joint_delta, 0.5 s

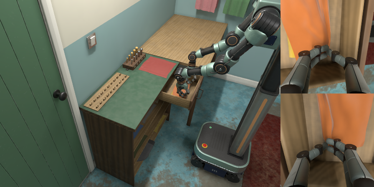R joints 19 -9 39 3 -63 1, 428 -105 718, -10 19 -98, 99 2 -10, 0, tips 0 -7 143, 12 5 145, -12 6 145. L joints 19 -8 41 7 -71 0, 418 101 736, -19 -23 -95, -98 4 19, 0, tips 0 6 143, 12 -4 144, -12 -7 145. Torso joints 880. Base. Camera 175 1368 1828, 34 -68 -66, -89 -45 1

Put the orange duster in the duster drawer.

R537487443452487536500t500506497i500496498m500495498 L493497520494452502500t500495498i500502498m500505498 B500500500
